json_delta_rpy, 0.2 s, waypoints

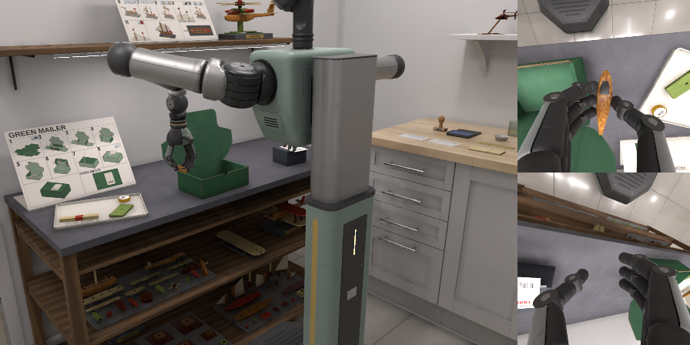R 380 -306 936, 18 33 -93, -38 89 25, 46, tips 0 -33 145, 23 31 147, 0 31 147, -23 31 147. L 474 193 932, 1 1 -100, 16 99 1, 19, tips 0 19 145, 23 -17 146, 0 -18 146, -23 -17 146. Base. Camera -913 1050 1423, 71 -64 -31, -67 -74 -1

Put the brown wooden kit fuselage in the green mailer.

{"right": {"position": {"x": 0.2, "y": -0.7, "z": -0.2}, "thumb": {"thumb_x": 0.0, "thumb_y": 0.2, "thumb_z": 0.0}, "index": {"index_x": 0.0, "index_y": 0.1, "index_z": -0.1}, "middle": {"middle_x": 0.0, "middle_y": 0.1, "middle_z": -0.1}, "ring": {"ring_x": 0.0, "ring_y": 0.1, "ring_z": -0.1}}, "left": {"position": {"x": 3.5, "y": -58.2, "z": -4.7}, "rotation": {"roll": -0.6, "pitch": 0.3, "yaw": 7.5}, "grip": 0.03, "thumb": {"thumb_x": 0.0, "thumb_y": -9.8, "thumb_z": -3.5}, "index": {"index_x": 0.0, "index_y": 5.5, "index_z": -1.7}, "middle": {"middle_x": 0.0, "middle_y": 4.9, "middle_z": -1.3}, "ring": {"ring_x": 0.0, "ring_y": 4.6, "ring_z": -1.3}}, "base": {"forward": 0.2, "left": 0.0, "turn_left": 0.0}}
